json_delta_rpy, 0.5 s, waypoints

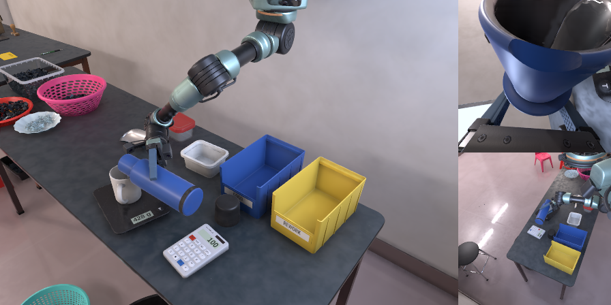R 383 -342 142, 98 9 -20, -21 13 -97, 73. Camera 1094 -210 737, -82 6 -57, 7 100 1

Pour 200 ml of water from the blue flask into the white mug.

{"arm": {"position": {"x": -0.8, "y": -0.6, "z": 4.0}, "rotation": {"roll": 1.2, "pitch": -1.3, "yaw": 0.0}, "grip": 0.79}}
